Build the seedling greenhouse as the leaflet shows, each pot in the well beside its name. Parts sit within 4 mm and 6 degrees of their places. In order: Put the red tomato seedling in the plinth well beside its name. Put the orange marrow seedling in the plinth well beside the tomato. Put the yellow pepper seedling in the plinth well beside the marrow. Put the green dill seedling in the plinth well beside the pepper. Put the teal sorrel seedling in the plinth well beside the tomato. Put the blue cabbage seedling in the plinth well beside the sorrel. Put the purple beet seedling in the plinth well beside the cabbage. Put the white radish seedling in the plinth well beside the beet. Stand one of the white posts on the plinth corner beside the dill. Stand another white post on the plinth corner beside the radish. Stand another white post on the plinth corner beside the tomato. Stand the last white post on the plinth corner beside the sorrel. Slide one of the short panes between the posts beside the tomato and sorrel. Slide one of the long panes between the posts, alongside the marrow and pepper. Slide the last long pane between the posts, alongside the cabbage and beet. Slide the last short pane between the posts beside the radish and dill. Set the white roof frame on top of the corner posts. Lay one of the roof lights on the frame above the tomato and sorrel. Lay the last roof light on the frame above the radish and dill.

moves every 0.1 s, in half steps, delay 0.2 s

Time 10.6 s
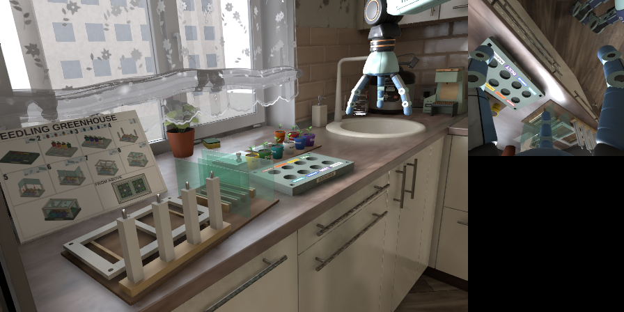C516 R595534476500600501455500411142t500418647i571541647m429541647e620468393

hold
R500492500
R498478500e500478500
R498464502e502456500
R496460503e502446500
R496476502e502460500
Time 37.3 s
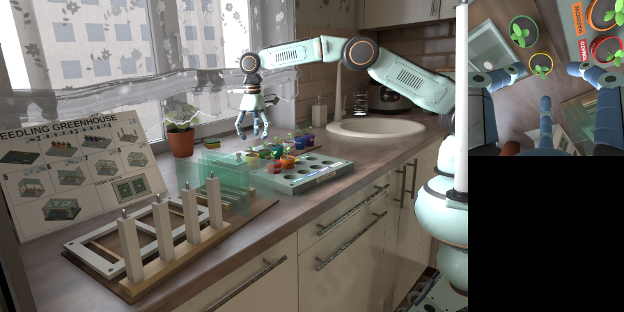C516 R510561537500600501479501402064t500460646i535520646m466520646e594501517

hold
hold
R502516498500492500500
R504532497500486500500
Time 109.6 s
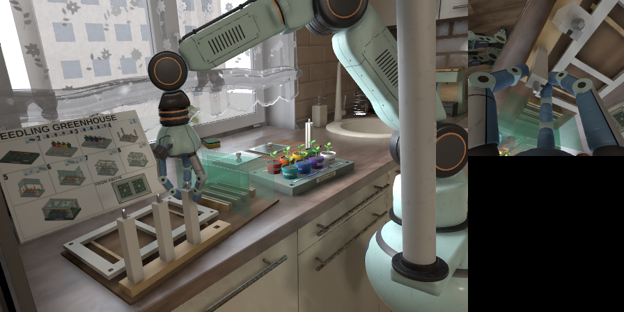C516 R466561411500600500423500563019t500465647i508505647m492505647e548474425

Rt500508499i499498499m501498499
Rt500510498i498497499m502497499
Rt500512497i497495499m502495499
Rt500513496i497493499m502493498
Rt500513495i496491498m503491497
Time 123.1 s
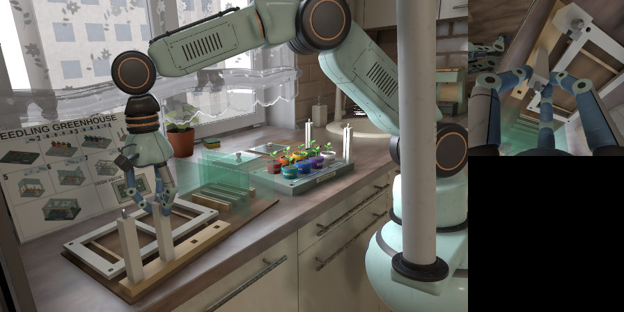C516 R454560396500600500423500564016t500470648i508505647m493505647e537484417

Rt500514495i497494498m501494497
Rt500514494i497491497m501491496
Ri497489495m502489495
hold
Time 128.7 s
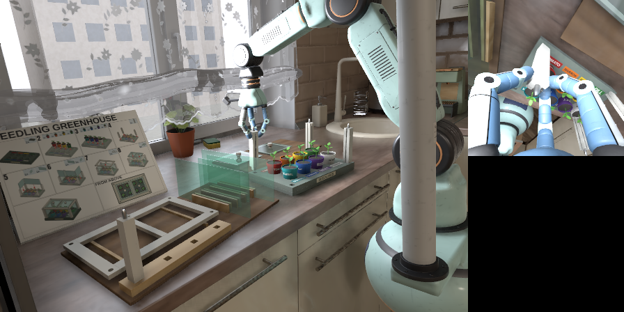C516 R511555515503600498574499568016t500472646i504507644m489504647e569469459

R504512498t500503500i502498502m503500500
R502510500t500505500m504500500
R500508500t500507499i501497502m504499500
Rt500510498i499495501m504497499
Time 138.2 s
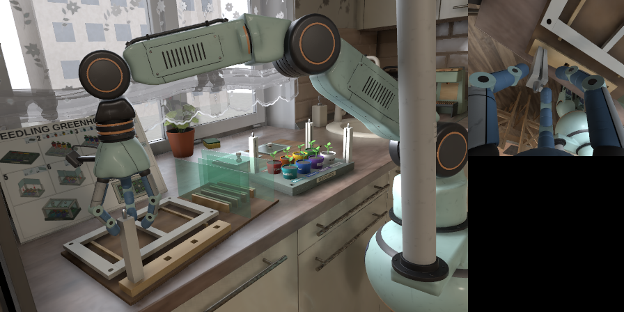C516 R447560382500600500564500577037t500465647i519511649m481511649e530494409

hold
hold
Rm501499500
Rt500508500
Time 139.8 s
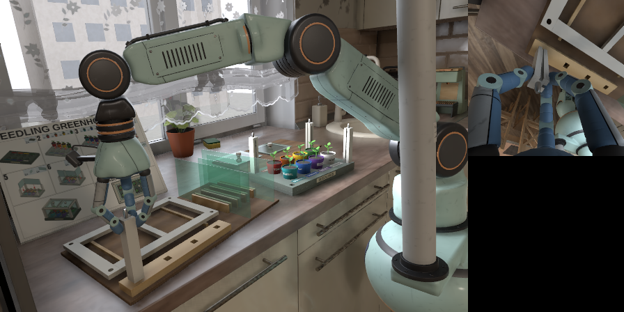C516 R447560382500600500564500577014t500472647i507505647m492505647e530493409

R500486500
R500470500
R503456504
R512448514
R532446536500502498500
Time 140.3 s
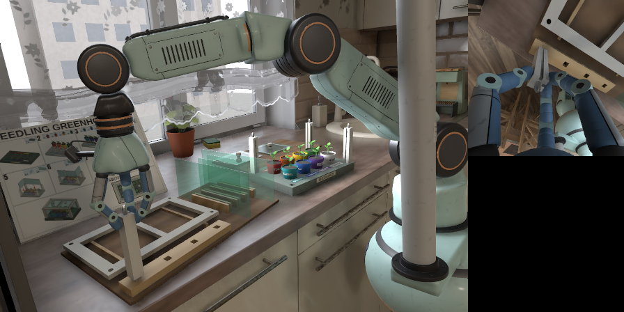C516 R447557382500600500564500577014t500472647i507505647m493504647e530493409

R552446557500504498500
R562450568500504500500
R566454570502504500500
R566458572502506498500
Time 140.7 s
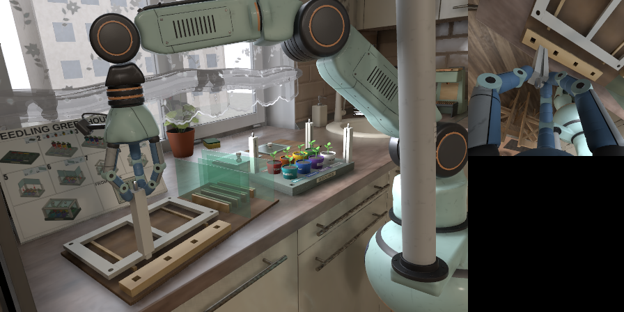C516 R454546389500600500565500576014t500472647i507505647m493504647e537484414

R566460572500506498500
R568460573500504498500
R568460575502504498500
R566462574502506498500
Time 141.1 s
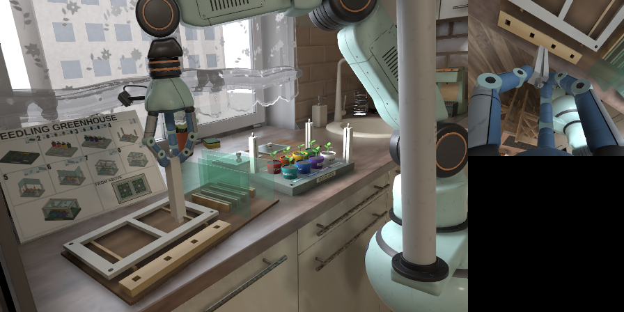C516 R468537405500600500568500574014t500472647i507505647m493504647e552471423

R566464572500506498500
R566464572500504498500
R568462575502504498500
R566466572502504498500
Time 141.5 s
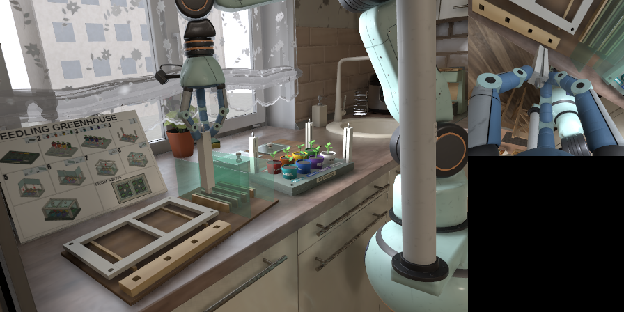C516 R483529421500600500570500571014t500472647i507505647m493504647e568463430

R568474575502506498500
R567484577502506498500
R569492577500504498500
R569498577500504498500
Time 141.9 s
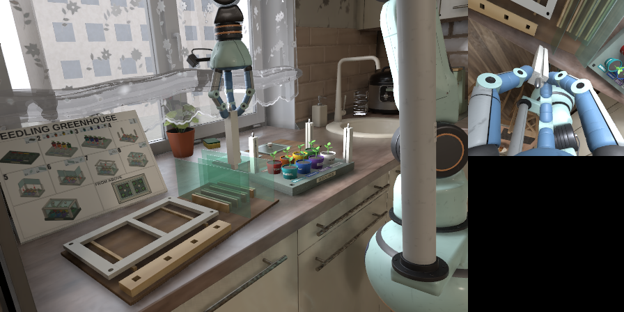C516 R498522437500600501573499568014t500472647i507505647m493504647e584459434

R571500579502506498500
R569506577502506498500
R569516577502506498500
R566532572
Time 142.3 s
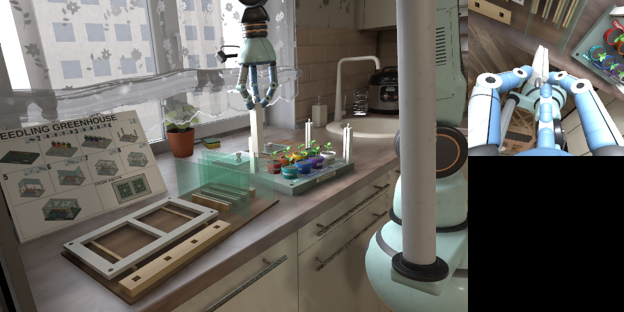C516 R513521454501600501575499566014t500472647i507505647m493504647e596457433

R559548565502504498500
R550568556
R542582549502504500500
R537586543
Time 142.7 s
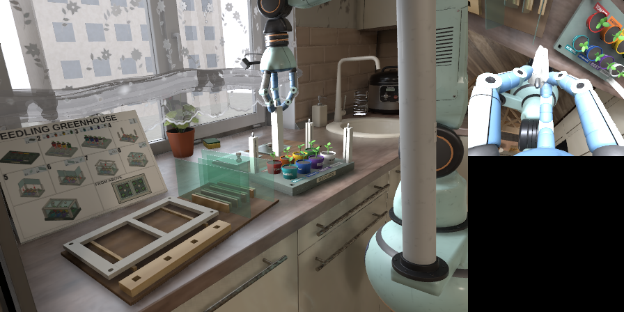C516 R527528470501600501578499563014t500472647i507504647m493504647e603457430

R536586539502502500500
R521572523
R507556507
R500530500
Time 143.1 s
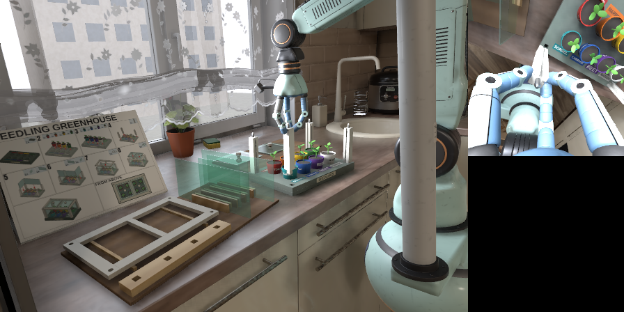C516 R536546480501600501579499561014t500472647i507504647m493504647e601457430

hold
R500500500
hold
hold
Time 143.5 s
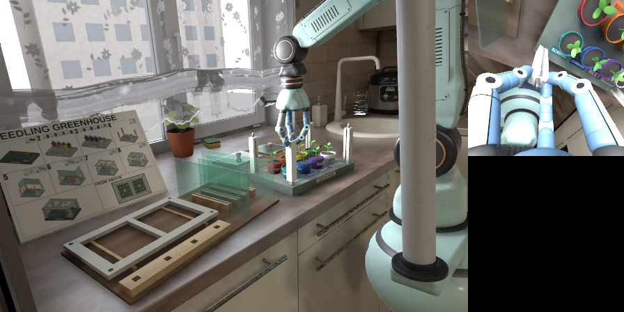C516 R537554480501600502579498561014t500472647i507504647m493504647e599457431

R500494500
R500490500
hold
hold
hold
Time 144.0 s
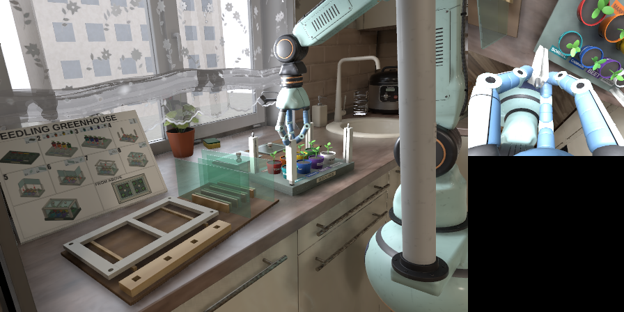C516 R537553481501600502579498561014t500472647i507504647m493504647e599457431

R498502500
R496504500
R498506500
R500508500
R500506500
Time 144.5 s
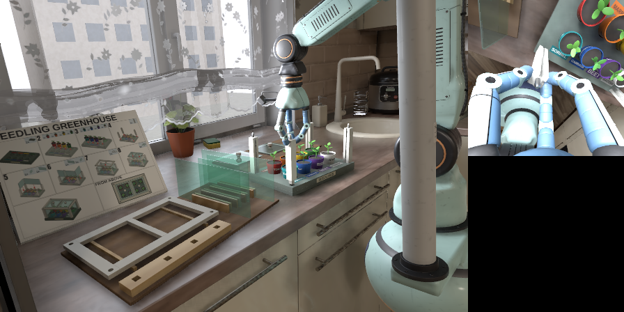C516 R536553480501600502579498561014t500472647i507504647m493504647e599457431

hold
hold
R500496500
R500492500
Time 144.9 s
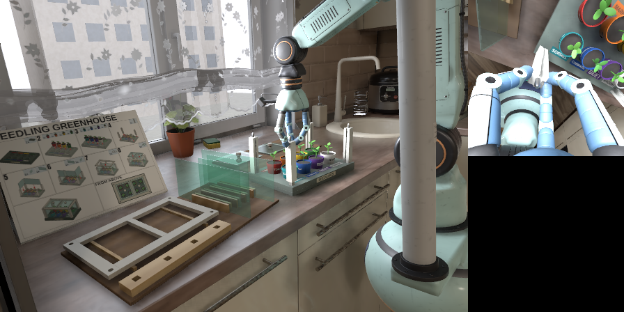C516 R536554480501600502579498561014t500472647i507504647m493504646e598457432

R500490500
R500490500
hold
hold
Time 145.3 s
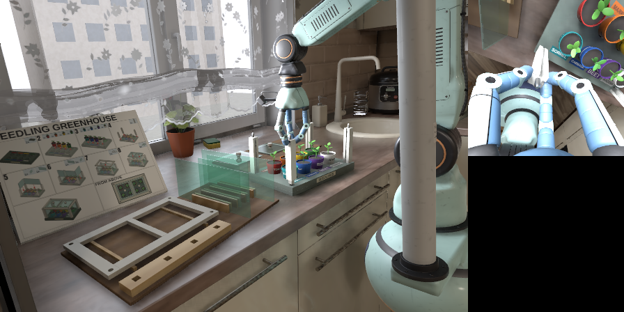C516 R536553480501600502579498561014t500472647i507504647m493504646e599457431

hold
R502506500
R504510500
R504512500
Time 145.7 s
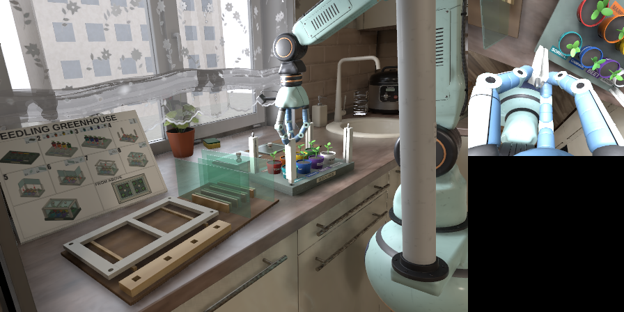C516 R536552480501600502579498561014t500472647i507504647m493504646e599457431

R502510500
R500506500
hold
hold
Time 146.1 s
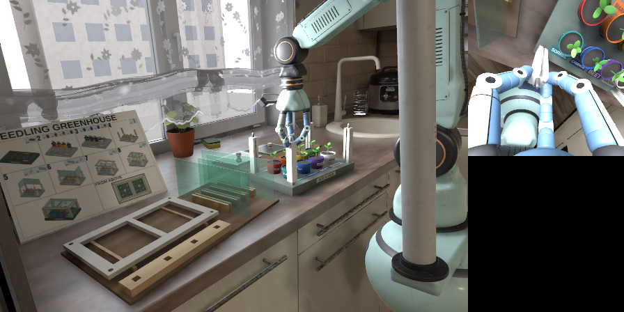C516 R537555481501600502579498561014t500472647i507504647m493504646e599457431

hold
R500506500
R502512502498500500500
R502514504498500502500
R502514504498500502500
hold
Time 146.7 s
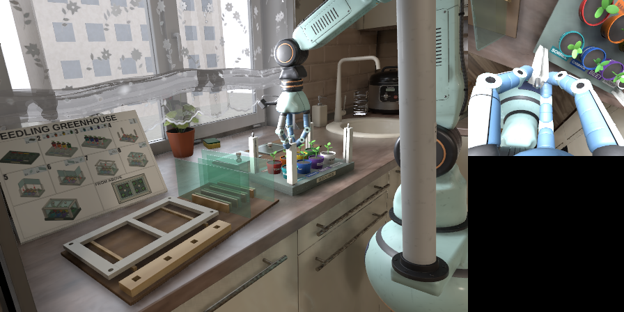C516 R537556481501600501579498561014t500472647i507504647m493504646e598457432

R500502500
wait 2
Rt500501499i500500499m500499500
R500500500t500501500i500500499m500499500
R500484500t500499500i501500500m499500500
R500464500t500498500i503501500m497501500
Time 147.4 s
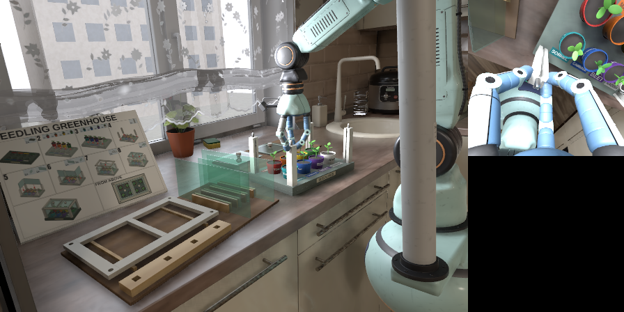C516 R537558481500600500579500561015t500471647i507505647m493504646e597457433

R498452500t500496499i505502500m495502499
R492448499500498500500t500485499i524513499m476513499
R458454497500494500500t500487499i522512500m479512500
R420464494500490500500t500495500i516509500
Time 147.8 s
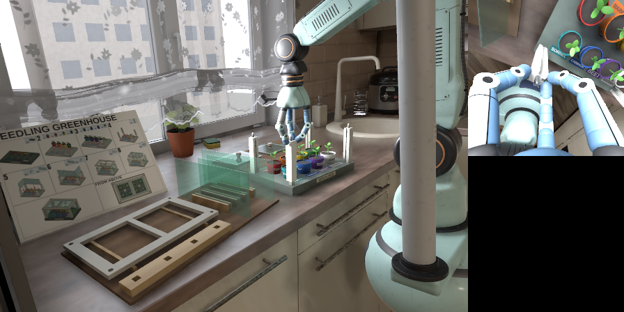C516 R537551481500600500579500561020t500468647i509506647m490506646e599457431

R398484492498488500500t500505500
R393502489498486500500t500509500
R393518489500486502500
R397530490500486502500
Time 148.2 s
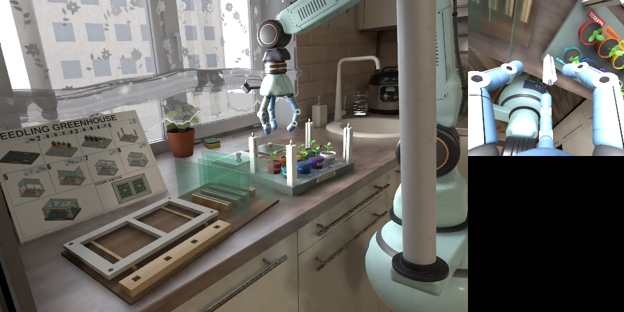C516 R523543480501600500575499566057t500459647i530517647m470517646e593457435

R398540490500486502500
R404544491500488502500
R420540492500490502500
R442532495500492502500
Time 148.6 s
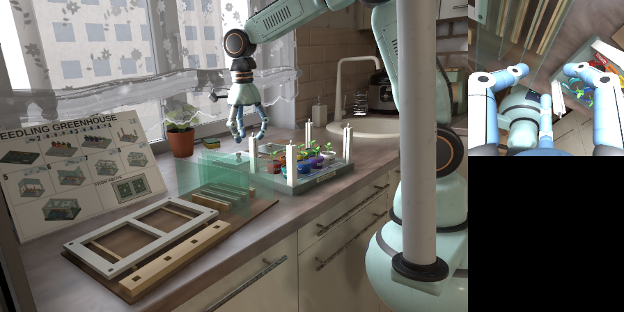C516 R500549477501600500567499574054t500465646i530518647m470518646e575462443

R470518496
R490506499
hold
hold
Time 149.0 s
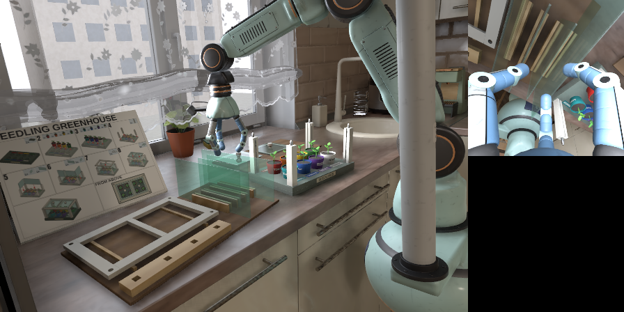C516 R487555476501600500563499578054t500465646i530518647m469518646e563467446

hold
R502520502t500506500i494497500m505497500
R504536502t500512500i489494500m510494500
R502540502t500512500i489493500m510494500
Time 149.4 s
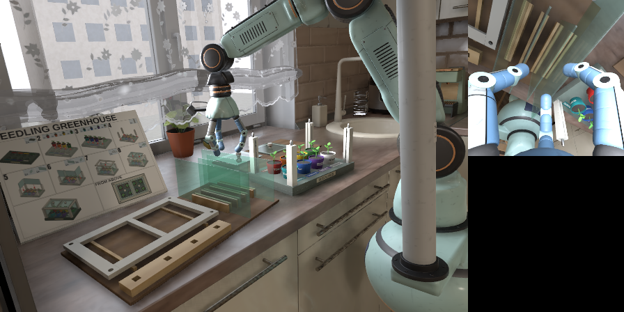C516 R487556476500600500563500578054t500465646i530518647m469518646e563467446

R500532500t500505500i495497500m509495500
R500518500t500505500i496497499m504498500
Rt500503499i496497498m503498499
Rt500512495i484491492m513492493
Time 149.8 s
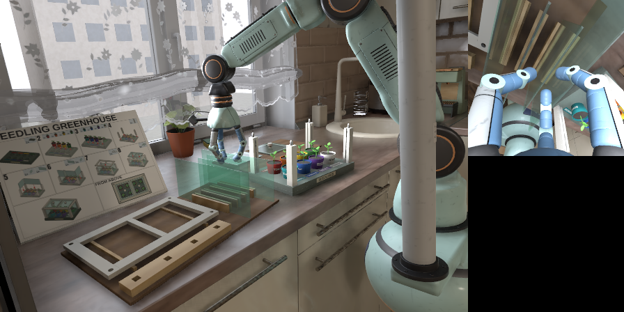C516 R487563476500600500563500578031t500477647i520512647m479512647e561469447

Rt500505498i493496497m507496497
Rt500507501i495497501m506496501
Rt500510501i499499503m503498502
Ri499500503m502499503
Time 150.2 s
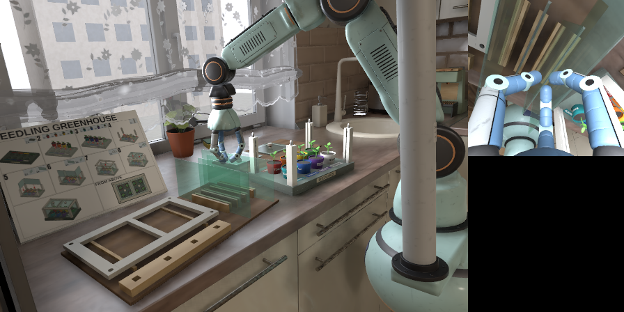C516 R487564476500600500563500578010t500486643i510505642m489506643e561469447

Rt500509499i500500502m501500502
Rt500512497i500499502m500499502
Rt500515494i500497501m500497501
Rt500516492i500495501m500495500
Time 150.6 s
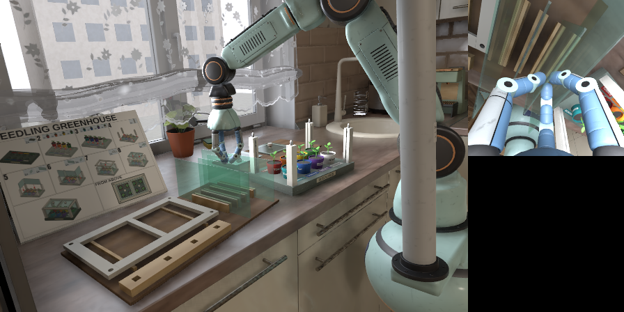C516 R487564476500600500563500578006t500492646i510507647m490507647e561469447

Rt500516490i500492499m501492498
Rt500515488i500490497m501490496
Rt500514487i502488496m499488495
hold
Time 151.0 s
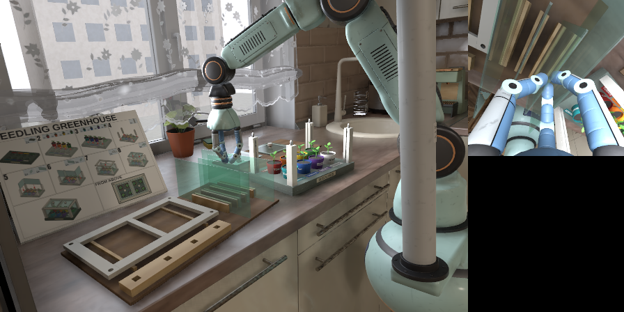C516 R487564476500600500563500578005t500495647i510509649m490509648e561469447

hold
hold
R500480500
R500460500
R502442498
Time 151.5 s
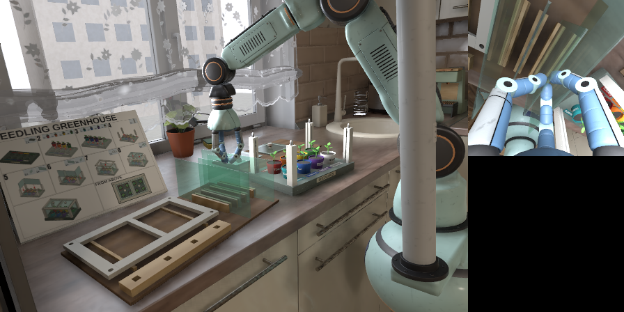C516 R487564476500600500563500578005t500493644i510507647m490507646e561469447

R508430499500502500500
R520416500500504500500
R534404502500504500500
R540398501502506498500
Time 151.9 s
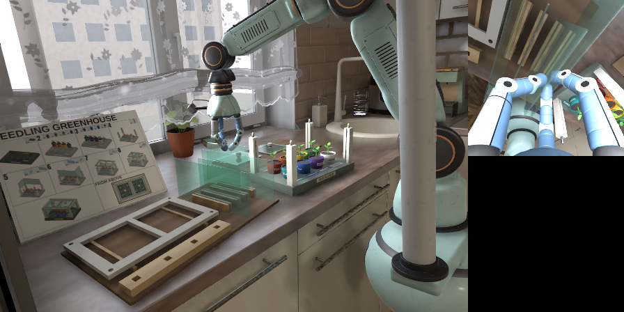C516 R488552476500600500564500577005t500493644i510507647m489507646e565466446

R542394501502506498500
R542398503502506498500
R547402508500508498500
R564422524502512498500
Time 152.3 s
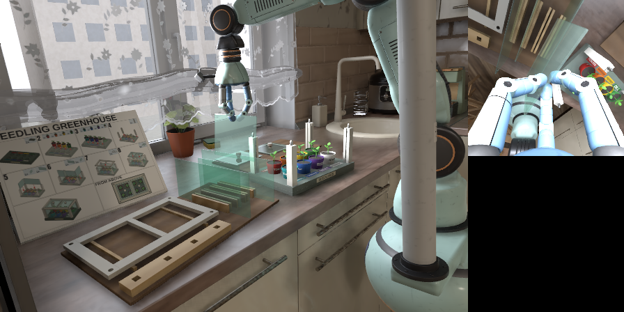C516 R496531476500600501567499575005t500494644i511507647m489507646e575462442

R578450540502514498500
R580488558504516498500
R571522567504516497500
R551536561502512496500
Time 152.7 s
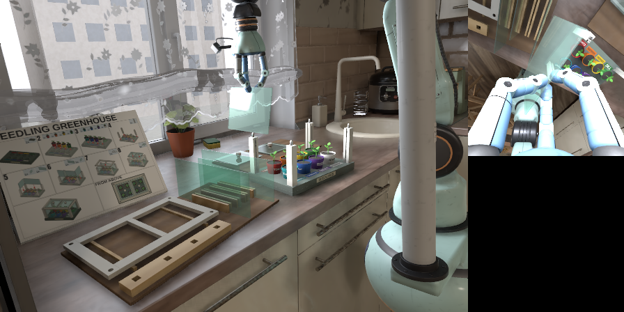C516 R510514481500600503573498569007t500495643i513507648m488508646e585459439

R535534546502508498500
R519520526
hold
hold
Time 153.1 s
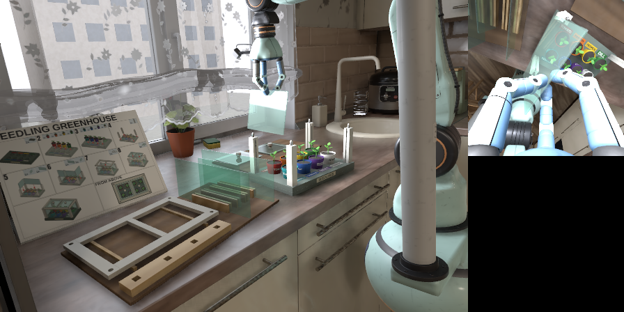C516 R522520494502600505579496562007t500495643i513507648m488508646e589458439

hold
R500502500504502497500
R500504500507502495500
R498504498507500493500
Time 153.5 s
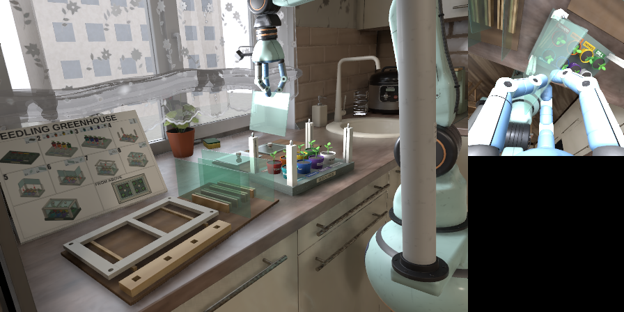C516 R522520495502600505579495561007t500495643i513507648m488508646e589458439

R498504498507500493500
R498504498507500493500
R500504498507500495500
R500504498505500495500
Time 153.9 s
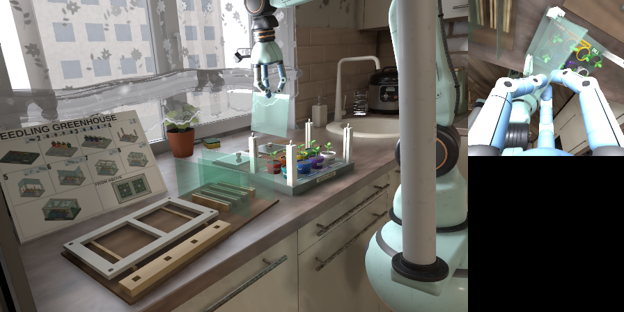C516 R522521495507599510579488560007t500495643i513507648m488508646e588458439

R500504498505500493500
R498506500507500493500
R498508500507500495500
R500514498
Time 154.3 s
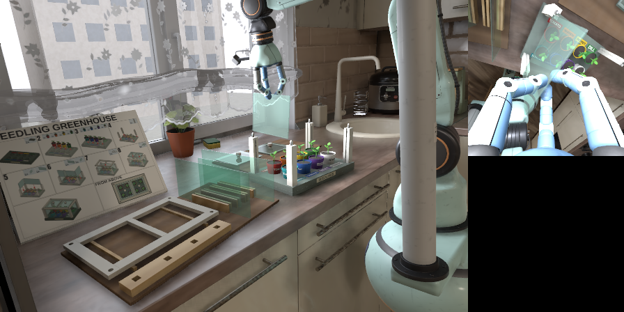C516 R522522495511598514578482560007t500495643i513507648m488508646e588458439

R500518498500500498500
R500514500
R500508500
hold
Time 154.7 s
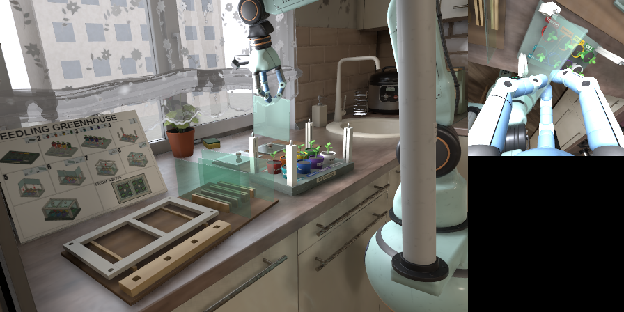C516 R522525495514597517578478559007t500495643i513507648m488508646e587459439

R500500500
hold
hold
R502502502
R502502504
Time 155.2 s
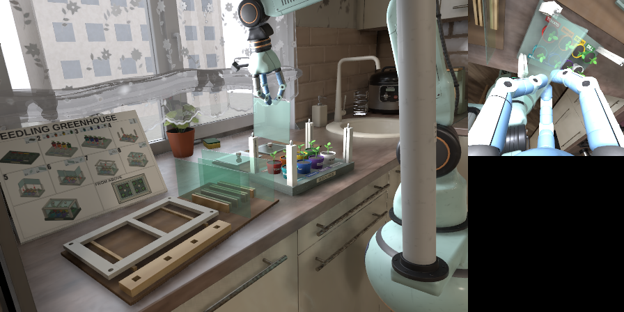C516 R522526495514597517578478559007t500495643i513507648m488508646e587459439

hold
hold
R502500500
hold
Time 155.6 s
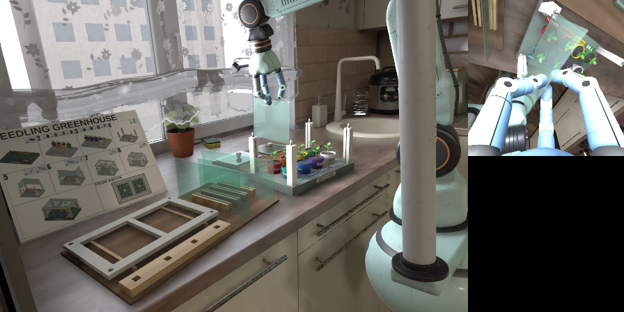C516 R523526495514597517578478559007t500495643i513507648m488508646e587459439

hold
hold
R500498500
hold
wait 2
